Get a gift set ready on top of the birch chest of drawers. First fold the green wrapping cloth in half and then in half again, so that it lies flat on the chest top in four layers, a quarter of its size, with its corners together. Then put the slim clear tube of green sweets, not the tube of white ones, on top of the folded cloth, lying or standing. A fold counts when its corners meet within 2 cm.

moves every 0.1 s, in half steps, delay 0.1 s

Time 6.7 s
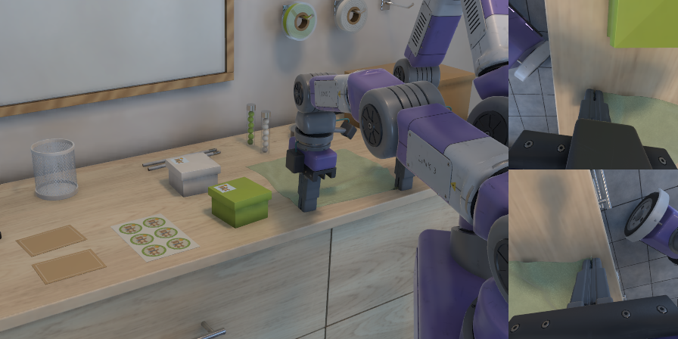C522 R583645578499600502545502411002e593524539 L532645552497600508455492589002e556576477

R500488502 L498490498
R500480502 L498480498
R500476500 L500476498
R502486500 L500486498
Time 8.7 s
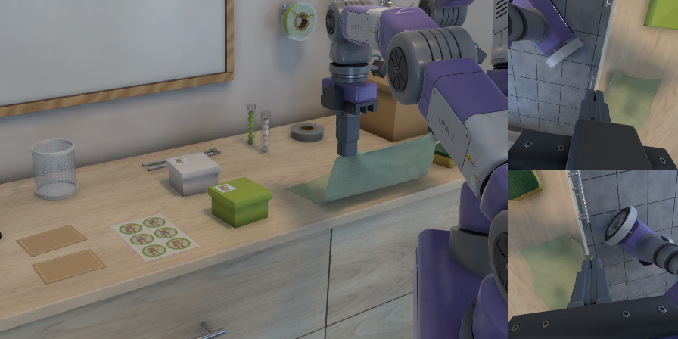C522 R596614574505599491554490416002e605512520 L549614543503600493445508583002e564556474

hold
hold
R500500500
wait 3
R491510514498498498500 L492510512506500502500
R479522531494498494500 L481524527512500506500
R466538553490498492500 L470540545520500511500
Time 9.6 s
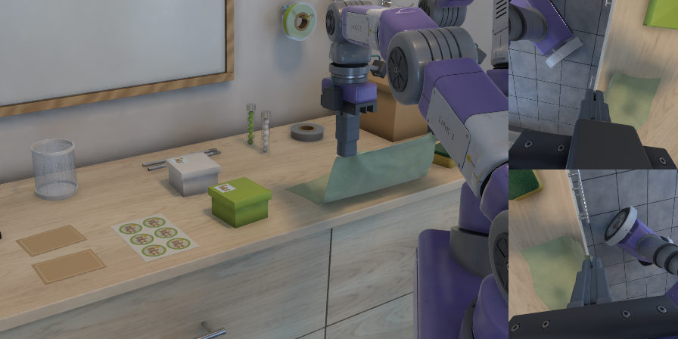C522 R595616576506599490554488417002e602514525 L547616545502600496445504584002e563558475

R460550567488498492500 L464550559525498515500
R455562572488498492500 L460560565529498517500
R455568572490498492500 L458568565531500519500
R460566565490500492500 L462566559529500519500
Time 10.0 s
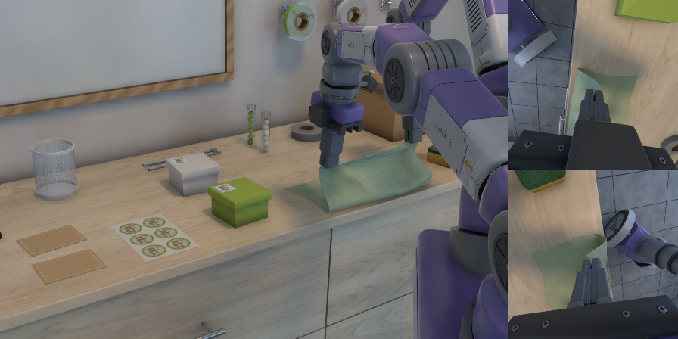C522 R585627590512597481554477419002e589529544 L539628557490598515445483582002e563563477

R464560555490500492500 L466558553525500517500
R470548549492500494500 L472546545521500515500
R472538543494500496500 L475536539520500513500
R477528537496500498500 L479526533518500511500
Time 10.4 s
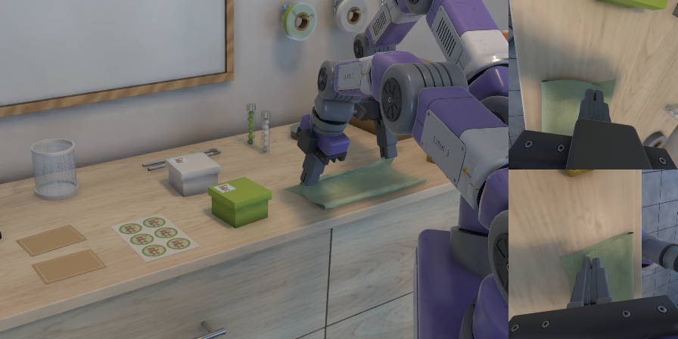C522 R578639602518595474553468421002e581547555 L532639568479593531449462577002e563571478

R483522529496500498514 L483520525514500509514
R491512516 L491510516
hold
R500498500
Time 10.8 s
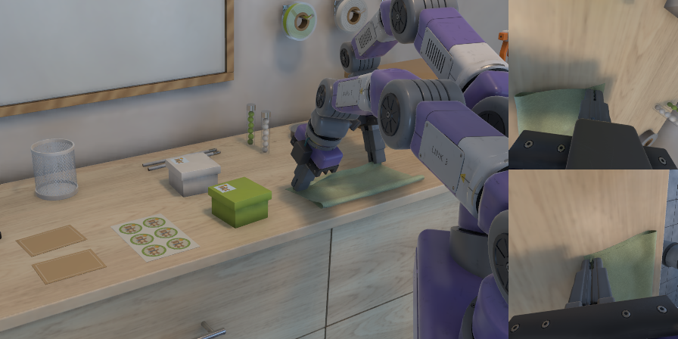C522 R575643607519594471552466422016e579555558 L530643573475589538451454574002e563575479

hold
L500500500
hold
hold
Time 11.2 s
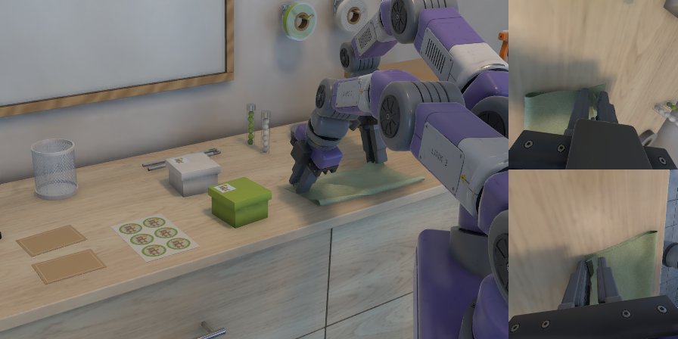C522 R575643607519594472552466422016e579555558 L530643572475589538451454574016e563575479

R500502500500500500497 L500502500500500500497
R500506498 L498504502
L498504502500500500484
hold
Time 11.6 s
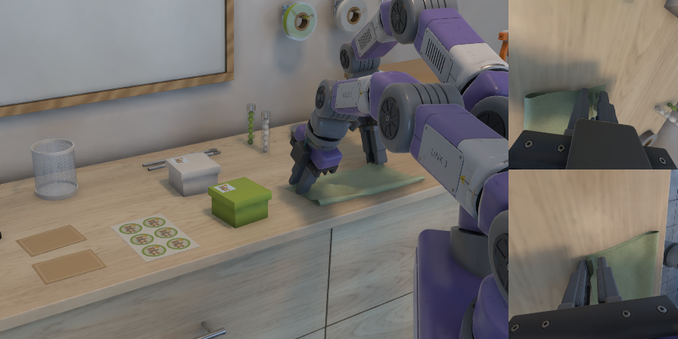C522 R575644607519594472552466422013e579555558 L529643573475589538451454574004e563576479

R500500500500500500487
hold
hold
hold
hold
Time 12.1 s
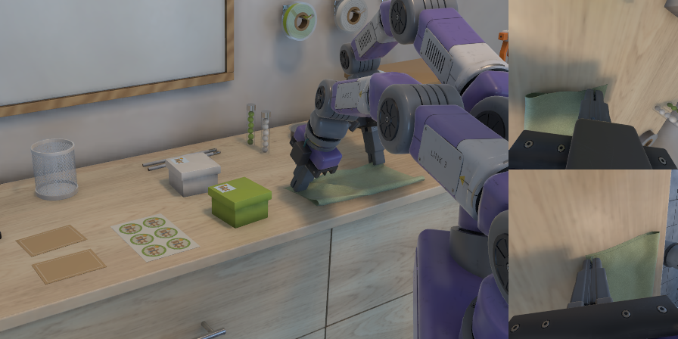C522 R575644607519594472552466422002e579555558 L529643573475589538451454574002e563576479

R502498500 L500498498
R506486492502500500500 L506486492496500498500
R513470480506500502500 L513470482492500494500
R519450467508500506500 L521454469486500491500
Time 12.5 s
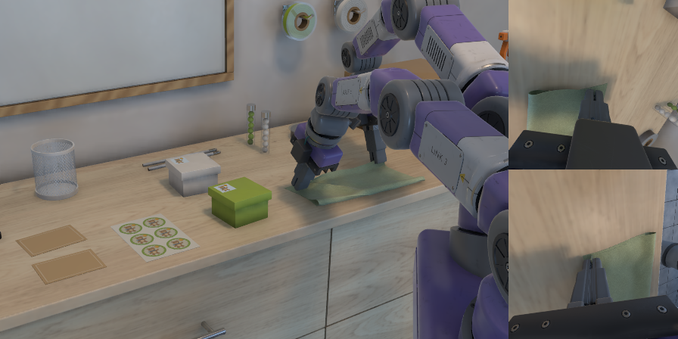C522 R576641605518595474553468421002e581549556 L531640571477590536450457575002e563572479

R526436457510500506500 L528440457480498489500
R534430445512500506500 L534432449477498485500
R542430437512500508500 L538432441473500481500
R545434430510500508500 L542436433469500479500
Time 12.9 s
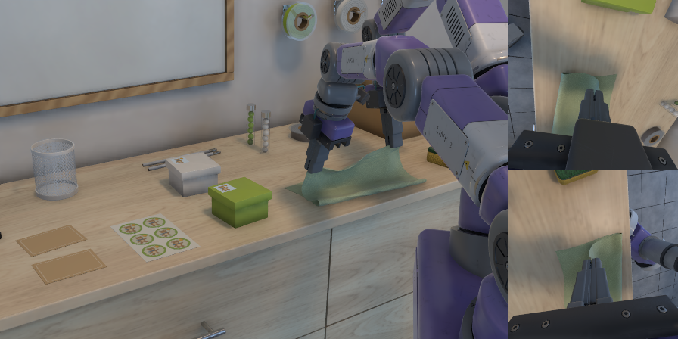C522 R583626594513598482554478419002e590528543 L538626560486597521446475580002e564561476

R547442428510500506500 L543442431467500479500
R545456432510500506500 L540456435469500481500
R540468437508500506500 L536468441473500483500
R532478453506500504500 L530480455479500485500
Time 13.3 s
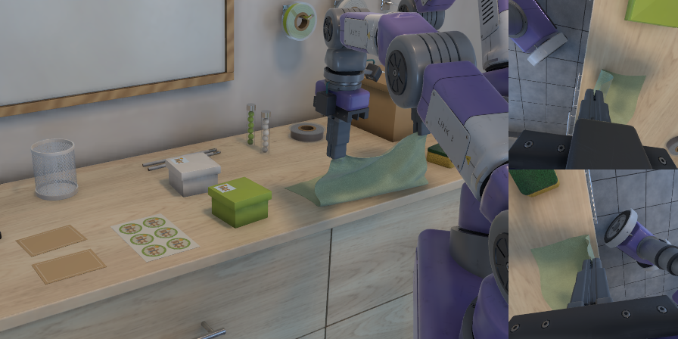C522 R593616579508599490555487418002e601514525 L546616547500600499444501583001e563557475

R521486469 L519488469486500490500
R511494484 L509496484492500494500
R502498496500500502500
hold
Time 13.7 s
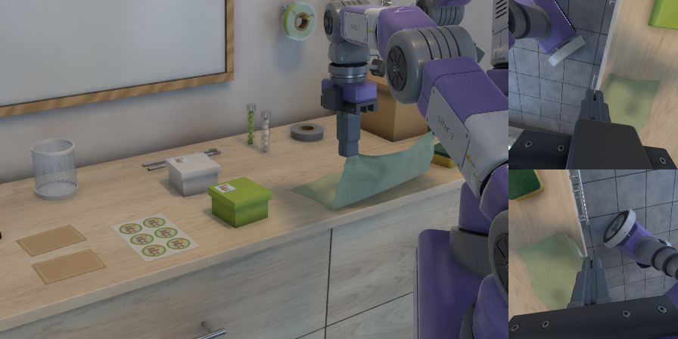C522 R596614574506599491555489418002e604512520 L549614543506600492445510583001e563556474

hold
hold
L500500500
hold
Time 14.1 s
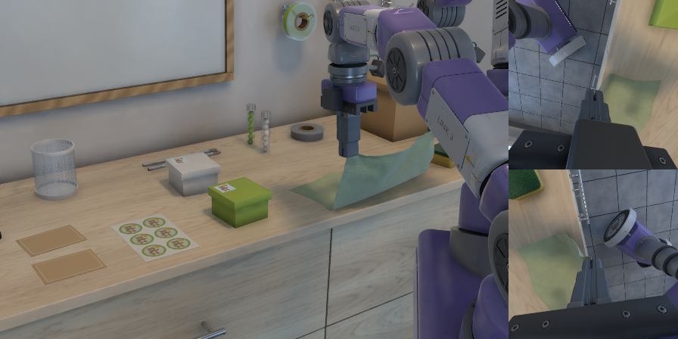C522 R596614574506599491555489418002e604512520 L549614543506600492445510583001e563556474

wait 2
R500516508500496498500 L496512508502496502500
R495530520498492498500 L491524516504492504500
R489534532496494498500 L485530525508492506500
R483532539494496496500 L477532533514496510500
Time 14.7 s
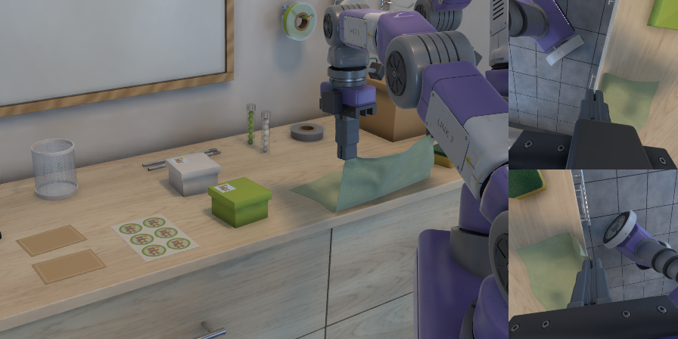C522 R595618577507599490558488420002e601515527 L548618545504600494442507581001e563560476

R472536551492498494500 L468538543519498515500
R464542565492500492500 L464546553525498519500
R459550569490500492500 L460552561527500519500
R460554565490500494500 L460556559525500519500
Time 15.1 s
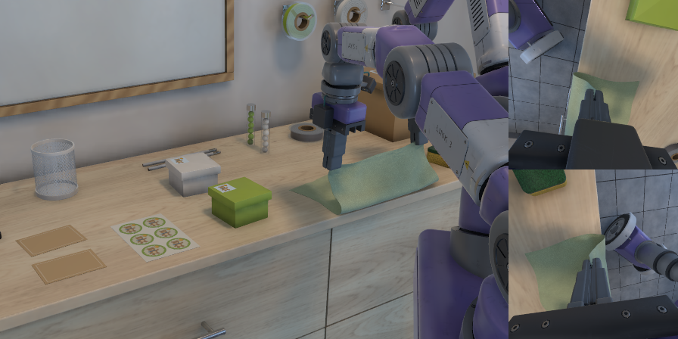C522 R590625587512598485558481421002e594523538 L542625553494600508440490580002e563562476

R464554559490500494500 L462552551525500519500
R468548551492500494500 L466546545523500519500
R470540545494500494500 L471538541521500515500
R475532539494500494500 L475532537520500513500
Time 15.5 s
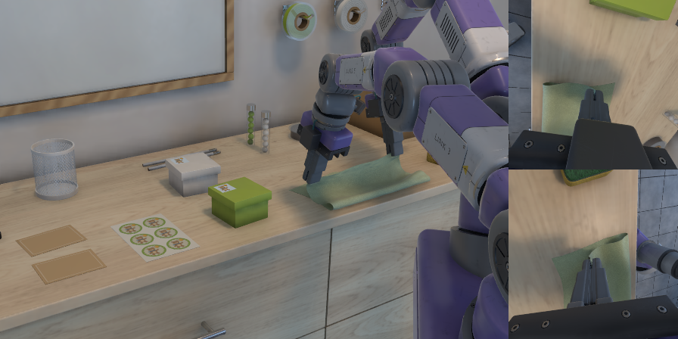C522 R581638601518596476557470423002e583544554 L533638566479594527444466575002e564570478

R479526531494500496500 L477522529518500513500
R483520525496500498500 L483516523514500510500
R489510516 L490510514508500506500
hold
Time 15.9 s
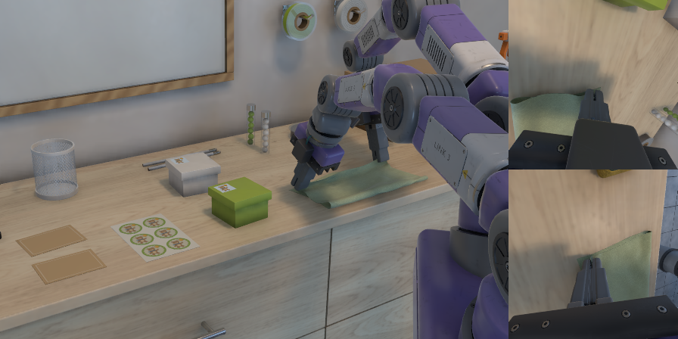C522 R576643608520594473556466424002e579555558 L529642572472589537447454571002e564574479

hold
hold
R502500500
R502500500500500498514 L500500500500500500514
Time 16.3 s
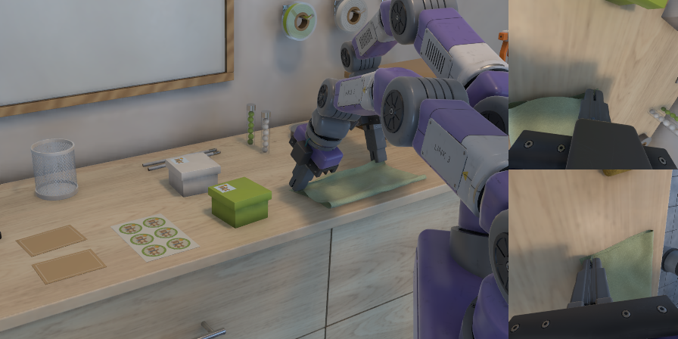C522 R576643608520594473556466424002e579555558 L529643572472588538447453571002e564574479

hold
R500500500
hold
hold
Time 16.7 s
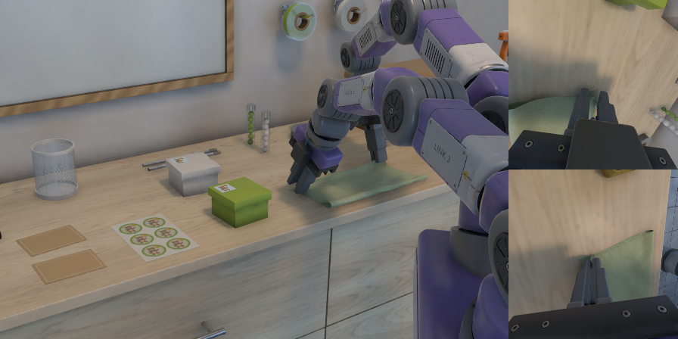C522 R576643608521594473555466424004e579555558 L529643572472588538447453571016e564574479

hold
R498498502 L498498502500500502500
R492490510500498500500 L492490512506500504500
R485480517 L487480518510500508500
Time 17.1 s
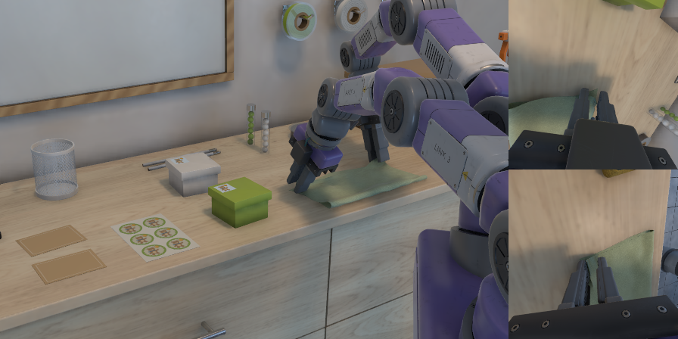C522 R575642609521594473556466424016e579556559 L528642573470587539448451570016e564574479

R490470514 L488462508510502508500
R500464506500496502503 L494450494508502504500
R506472500500482506500 L501460482504502494500
R506488496500464510504 L507478474499504484500
